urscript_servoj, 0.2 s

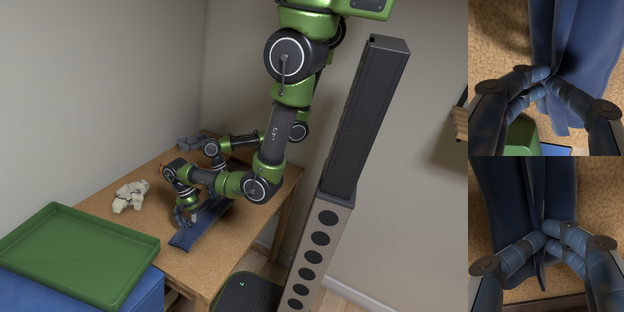R joints -29 -3 81 21 -104 38, 335 -45 62, 11 -1 -99, 98 -14 11, 0, tips 0 -8 146, 12 5 147, -12 6 147. L joints -11 -3 81 2 -111 3, 373 162 61, 11 -2 -99, -98 14 -12, 0, tips 0 8 146, 12 -5 147, -12 -6 147. Torso joints 838. Base. Camera -36 956 939, 25 -81 -52, -92 -37 13
servoj([-0.5132, -0.0542, 1.4053, 0.3601, -1.8216, 0.6603]) # right
rq_move(255) # right
set_thumb([0.000, -0.008, 0.146]) # right
set_index([0.012, 0.005, 0.147]) # right
set_middle([-0.012, 0.006, 0.147]) # right
servoj([-0.1873, -0.0567, 1.4060, 0.0324, -1.9290, 0.0464]) # left
rq_move(255) # left
set_thumb([0.000, 0.008, 0.146]) # left
set_index([0.012, -0.005, 0.147]) # left
set_middle([-0.012, -0.006, 0.147]) # left
set_torso([0.838])
set_base([0.000, 0.000, 0.0000])

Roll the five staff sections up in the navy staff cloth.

servoj([-0.4992, -0.0324, 1.3533, 0.3648, -1.8103, 0.6373]) # right
set_thumb([0.000, 0.017, 0.132]) # right
set_index([0.012, -0.015, 0.137]) # right
set_middle([-0.012, -0.014, 0.137]) # right
servoj([-0.1865, -0.0251, 1.3422, 0.0332, -1.9213, 0.0450]) # left
set_thumb([0.000, -0.018, 0.131]) # left
set_index([0.012, 0.015, 0.137]) # left
set_middle([-0.012, 0.013, 0.137]) # left
set_base([0.000, 0.000, 0.0002])
